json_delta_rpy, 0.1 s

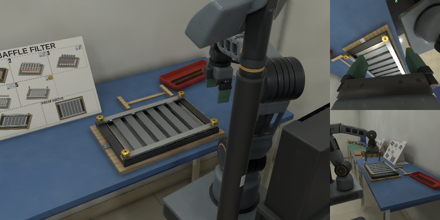R 276 -97 167, -1 0 -100, -93 36 1, 94. Base. Camera -436 638 766, 67 -49 -56, -59 -81 1

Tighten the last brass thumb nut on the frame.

{"done": true}
